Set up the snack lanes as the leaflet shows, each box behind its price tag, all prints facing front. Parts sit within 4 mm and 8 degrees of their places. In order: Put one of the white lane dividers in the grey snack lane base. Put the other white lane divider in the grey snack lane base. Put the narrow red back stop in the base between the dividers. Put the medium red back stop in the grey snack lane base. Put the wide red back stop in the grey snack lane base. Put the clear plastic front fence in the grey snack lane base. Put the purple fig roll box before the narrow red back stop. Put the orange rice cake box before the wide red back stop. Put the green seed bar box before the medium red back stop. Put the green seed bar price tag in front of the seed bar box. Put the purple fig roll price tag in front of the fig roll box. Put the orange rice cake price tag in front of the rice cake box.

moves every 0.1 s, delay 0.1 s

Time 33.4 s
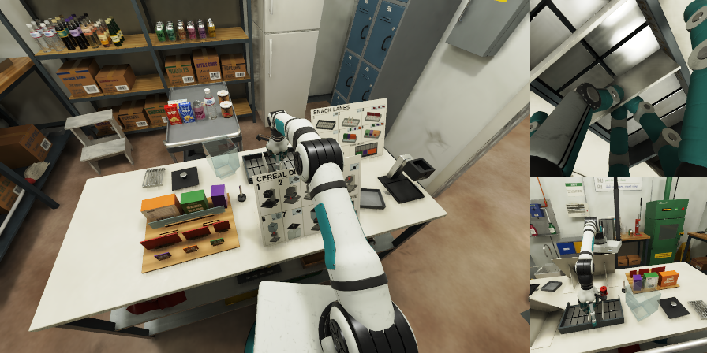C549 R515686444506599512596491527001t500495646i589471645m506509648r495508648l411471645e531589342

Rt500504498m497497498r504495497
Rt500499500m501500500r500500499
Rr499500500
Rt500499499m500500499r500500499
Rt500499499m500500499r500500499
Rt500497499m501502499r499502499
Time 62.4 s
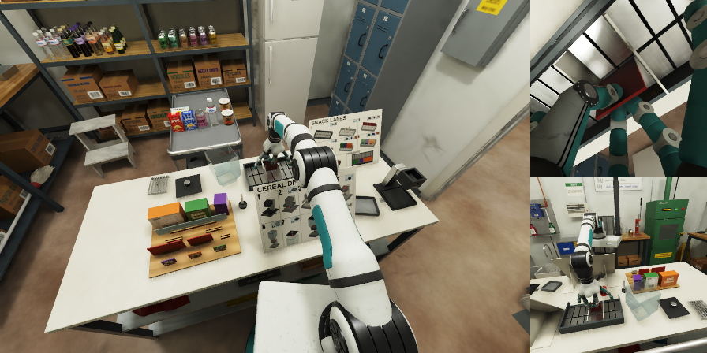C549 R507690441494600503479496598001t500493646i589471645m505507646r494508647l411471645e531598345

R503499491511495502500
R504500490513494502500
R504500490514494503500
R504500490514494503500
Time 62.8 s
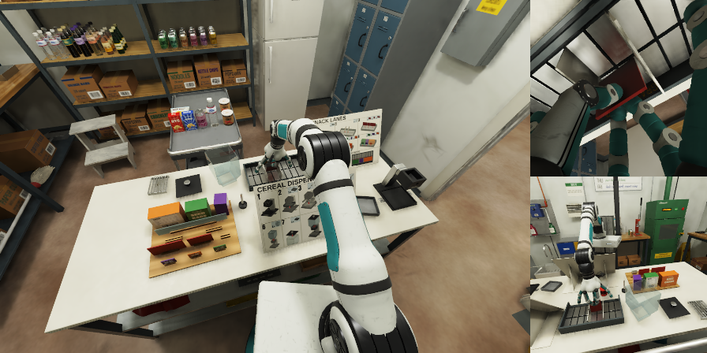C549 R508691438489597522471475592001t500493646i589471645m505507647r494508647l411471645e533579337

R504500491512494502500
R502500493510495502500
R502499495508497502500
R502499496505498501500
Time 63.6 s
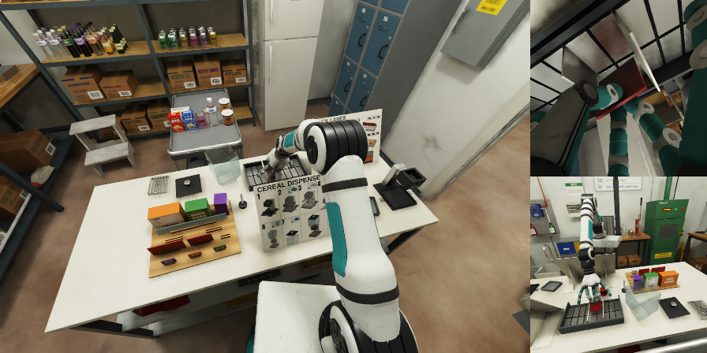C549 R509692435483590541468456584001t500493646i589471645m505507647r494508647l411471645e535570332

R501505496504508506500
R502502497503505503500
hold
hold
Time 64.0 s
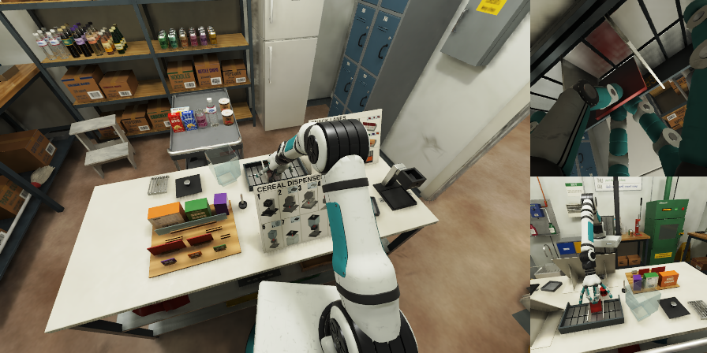C549 R509694435481586547479450584001t500493646i589471645m505507647r494508647l411471645e535570332

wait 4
R500499499
hold
R501499499
hold
R501499499
R500501499503501501500
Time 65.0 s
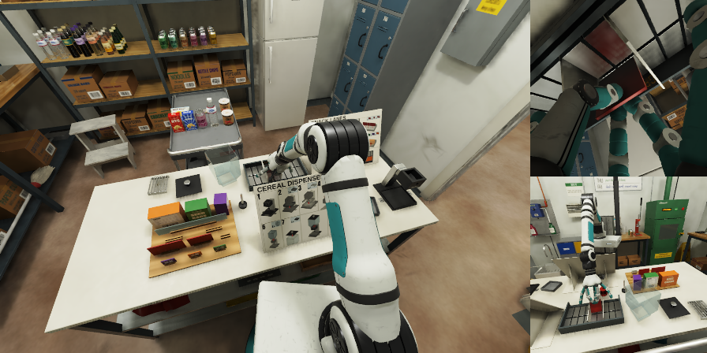C549 R509694435481586547479450584001t500493646i589471645m505507647r494508647l411471645e535570332

R500504499505501501500
R501505499
R501505499
R501504500501498500500
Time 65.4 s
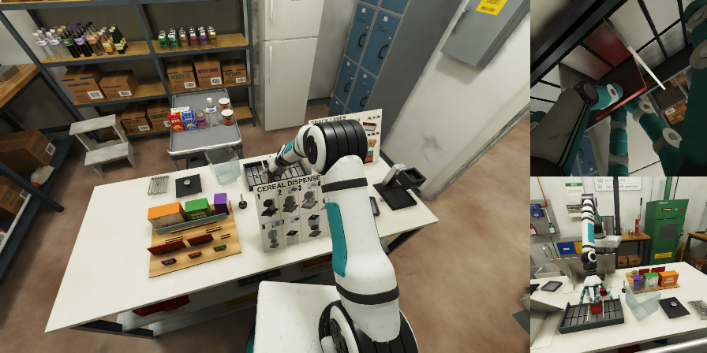C549 R509696435481584550480446582001t500493646i589471645m505507647r494508647l411471645e535570332

R501502500502497500500
R501501500502501501500
R499501500501506501500
R497499503497503499500
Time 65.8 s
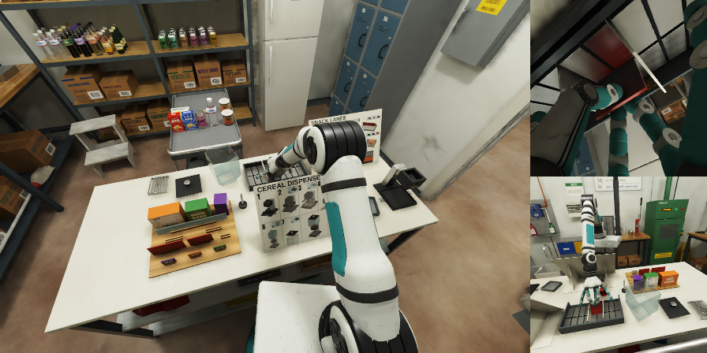C549 R509697435481583552481445581001t500493646i589471645m505507647r494508647l411471645e534571333

R498498506491496498500
R499499509486496497500r510484488
R499500509484501496500
R498500508483502495500
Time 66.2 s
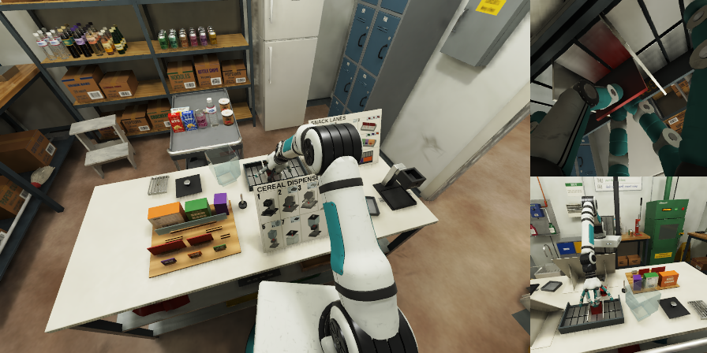C549 R507697438482589542478455586001t500494645i589471645m505507647r494508647l411471645e534575336

R498501509483501494500
R499502509483500495500
R500501508484500496500
R500500505487500496500
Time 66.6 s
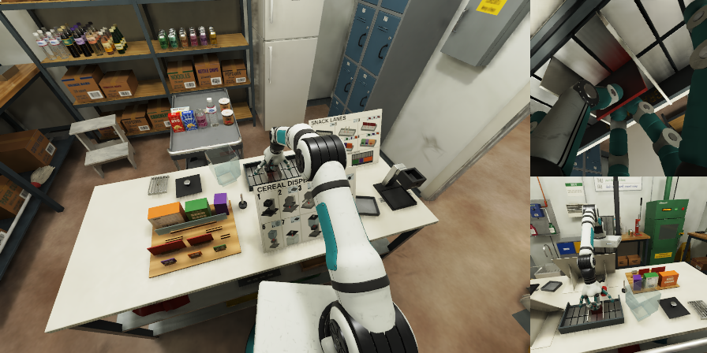C549 R507697441490598518477480595001t500494645i589471645m505507647r494508647l411471645e532588342

hold
hold
hold
hold
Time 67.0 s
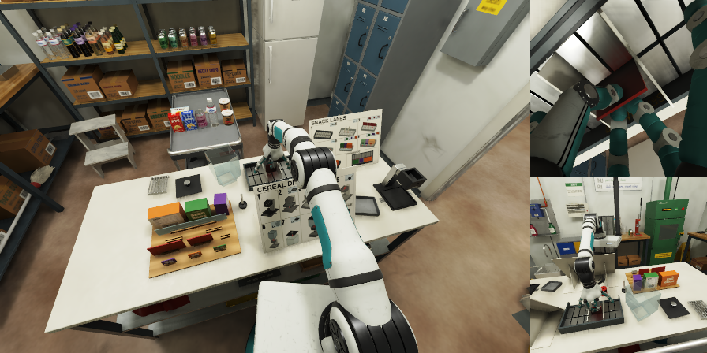C549 R506697443494600507477492597001t500494645i589471645m505507647r494508647l411471645e531599345

Rt500511493m493491494r507490493
Rt500502499m499498499r501498499
Rt500499500m500501500r500501500
hold
Rt500499499m500500499r500500499
Rm500500499r500500499
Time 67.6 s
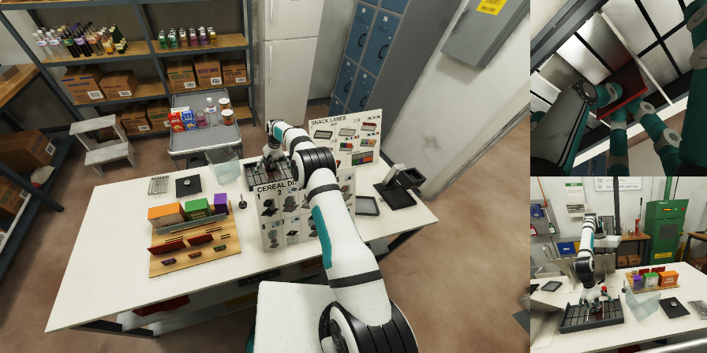C549 R506698443494600507477492597006t500492646i589471645m506509647r493510648l411471645e531599345

Rt500496500i502499499m502503499r498503499l498500499
Rt500493501i511496494l489496494
Rt500493501i516495491m502503500l487496492
Rt500496501l487496492
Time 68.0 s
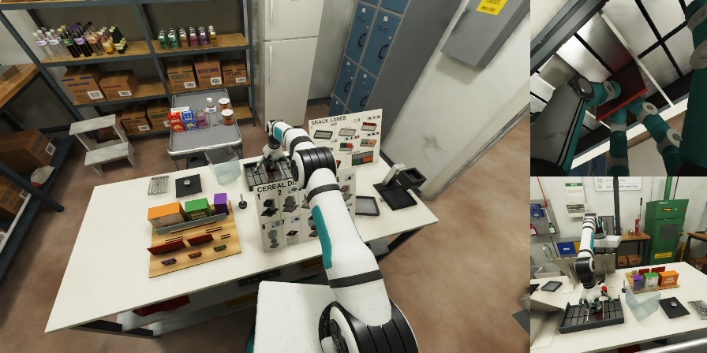C549 R506698443494600507477492597011t500488646i592470643m508511646r491512647l408470644e531599345

Ri511496492l488496491
Rt500501500i509497493l491497493
Rt500501500i507497494l492497494
Ri505498496l495498496
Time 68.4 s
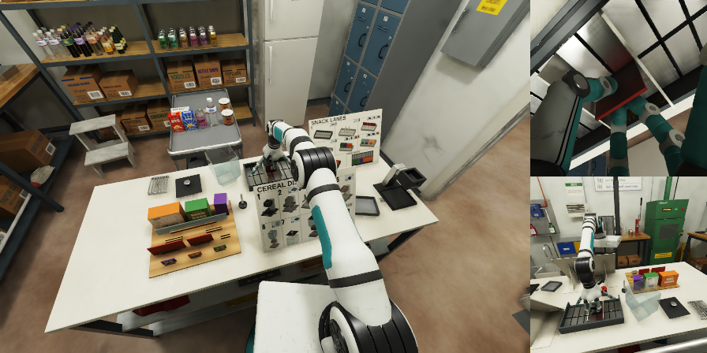C549 R506698443494600507477492597016t500484647i608465634m509512647r491513647l393465634e531599345

hold
R501497498l499500499
R501494498
R501488499
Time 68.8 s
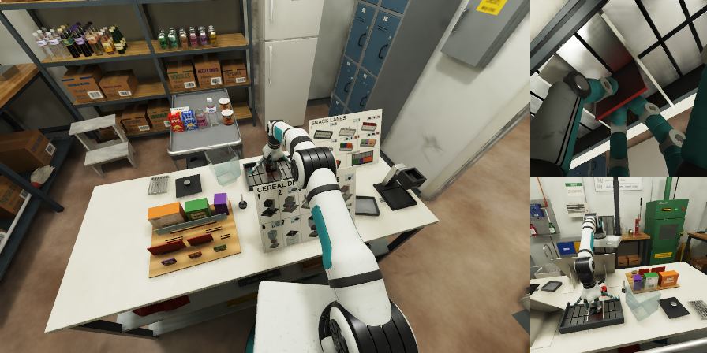C549 R506698442494600507477492597015t500485646i612463630m509512647r491513647l388463630e531598345

R501479499
R499470496
R496463491
R490461484499499500500
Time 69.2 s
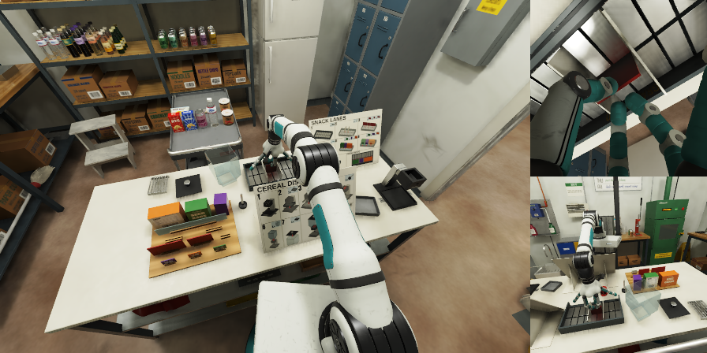C549 R506688441494600507477492597015t500485646i613463629m509512647r491513647l387464629e531590342

R482465473
R475472464499500499500
R472481459499500499500
R470489458498499499500
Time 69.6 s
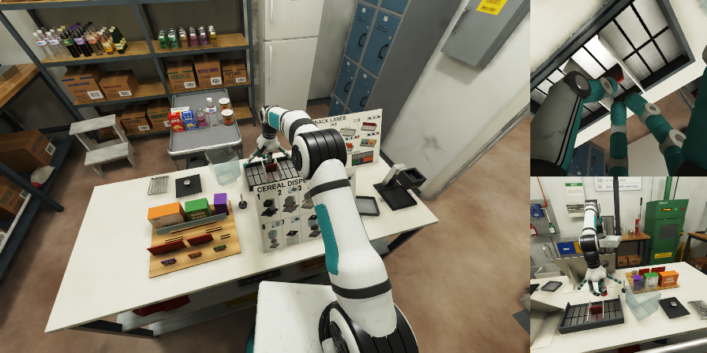C549 R497674429495600506476493597015t500485646i613463629m509512647r491513647l387464629e527573332

R470495457
R470498457
R470500456499499500500
R470501456
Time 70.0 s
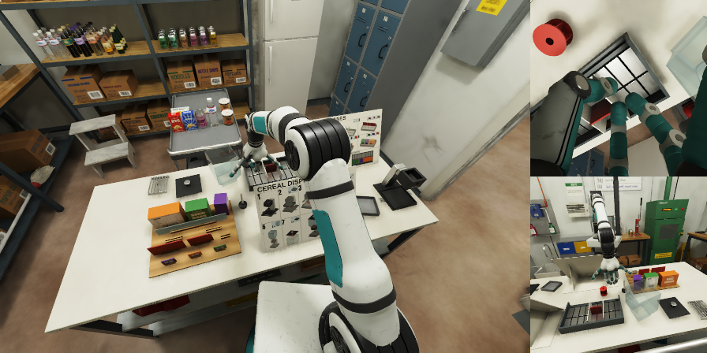C549 R485673413496600505475494597015t500485646i613463629m509512647r491513647l387464629e523565325

R470503456499499499500
R470504457
R470506457498500500500
R470506457498500500500
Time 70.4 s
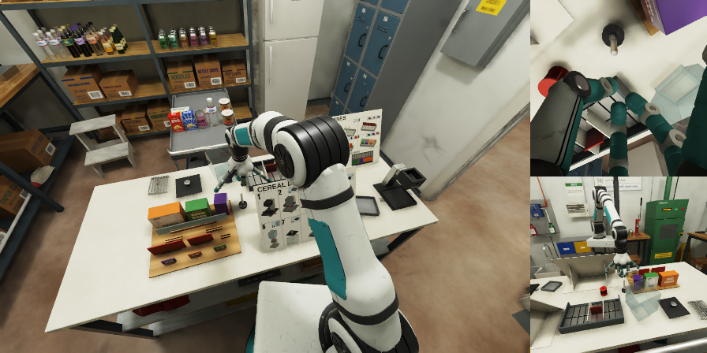C549 R472674394497600504474495596015t500485646i613463629m509512647r491513647l387464629e517558316

R470506457499499499500
R470506457
R470508457499499500500
R471508457
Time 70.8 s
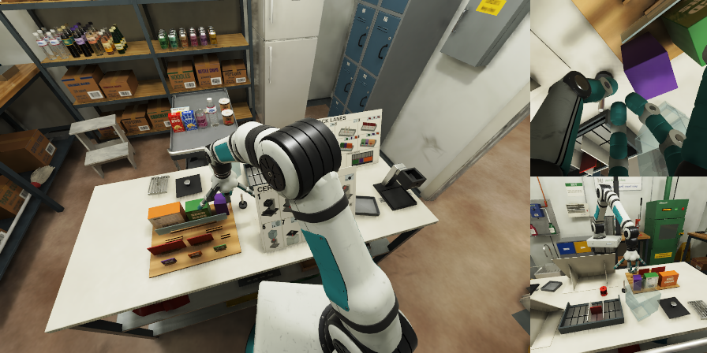C549 R458677375498600503473497596015t500485646i613463629m509512647r491513647l387464629e512555308

R471508457498500500500
R471509458
R473511461499499499500
R476511466
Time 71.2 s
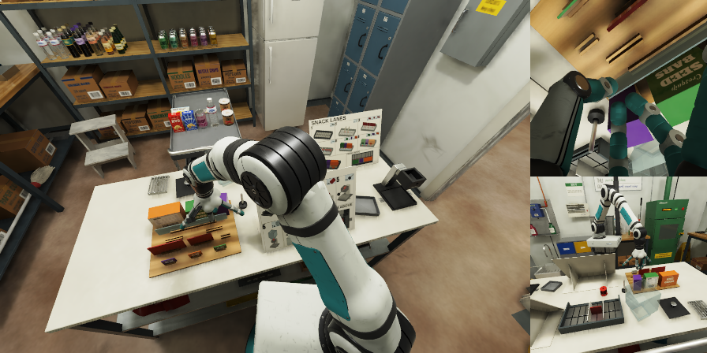C549 R445682357499600501473498596015t500485646i613463629m509512647r491513647l387464629e505555302

R481511473499499500500
R488510481
R495509490
R500507496
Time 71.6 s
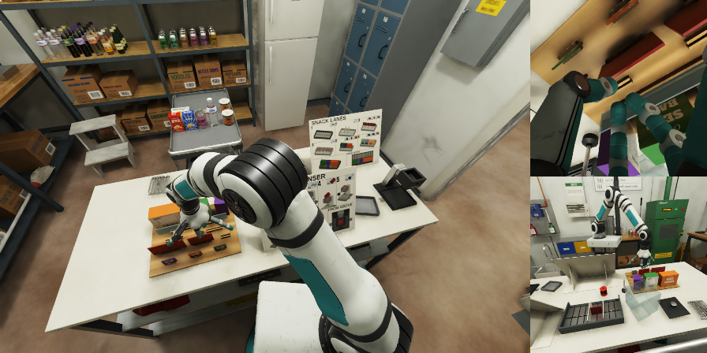C549 R437687345500600500471500596015t500485646i613463629m509512647r491513647l387464629e499557299

R501503499
hold
hold
R501502498
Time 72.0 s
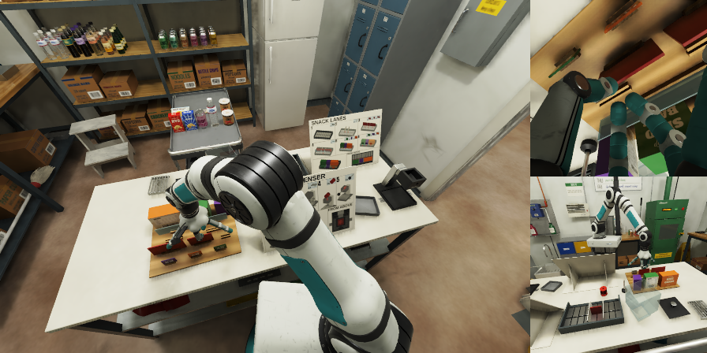C549 R436689344500600500471500596015t500485646i613463629m509512647r491513647l387464629e498558299

R502506497
R502511498
R501513498
R501512499
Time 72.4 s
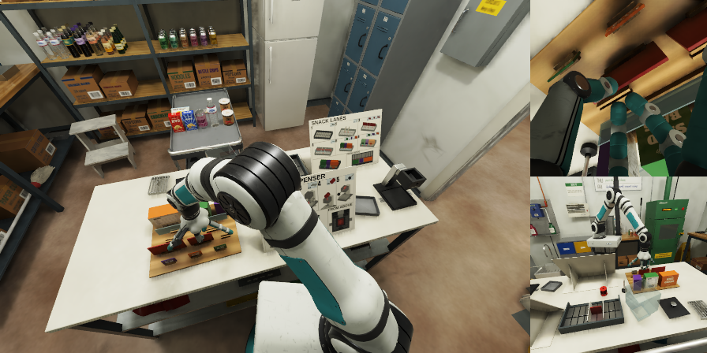C549 R436692344500600500471500596015t500485646i613463629m509512647r491513647l387464629e497560300

R501508499500500500500
hold
hold
R501499499
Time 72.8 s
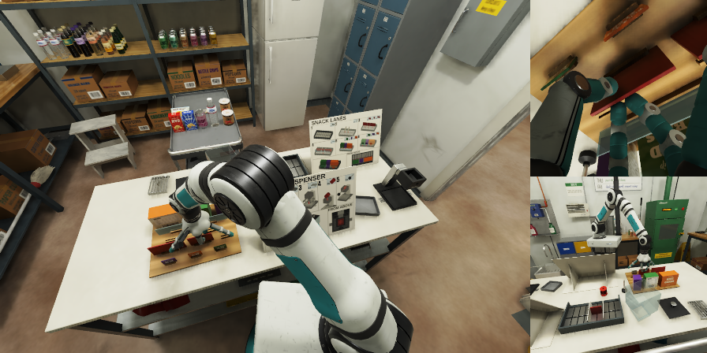C549 R436696344500600500471500596015t500485646i613463629m509512647r491513647l387464629e496562301

hold
Rt500502500m499499500r502498499
Rt500505500m497496500r504495499
hold
Rt500505500m497496500r503496500
Rt500505500m496495500r503496500
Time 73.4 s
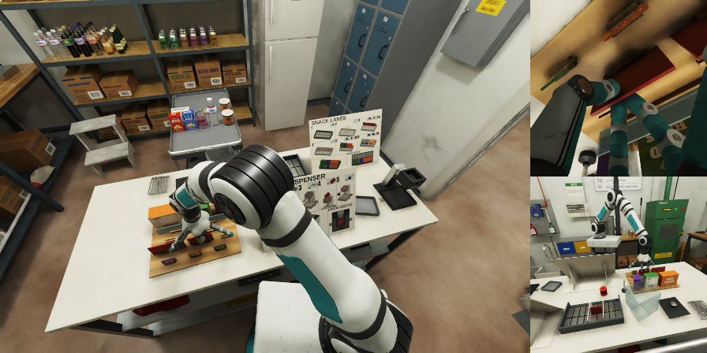C549 R436696344500600500471500596008t500489647i613463629m507510647r493510647l387464629e496562301

Rt500505500m496495501r504496501
Rt500501499m496495501r502499499
Rt500508495i498501502m494493494r505494495l502501502
Rt500515489i495502504m490488488r509488489l506502505
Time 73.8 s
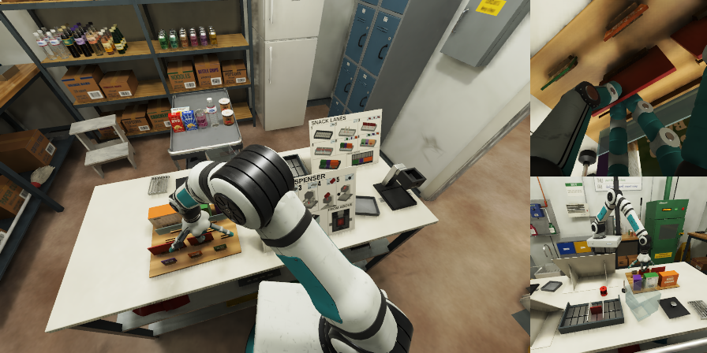C549 R436696344500600500471500596004t500491648i613463629m507508650r493508649l387464629e496562301

Rt500520486i494502505m488485485r512485487
Ri494502505m489486487r511486488l506502505
Rt500518488i494502505m488485487r511485488l506502505
Ri494502505m488485488l506502505
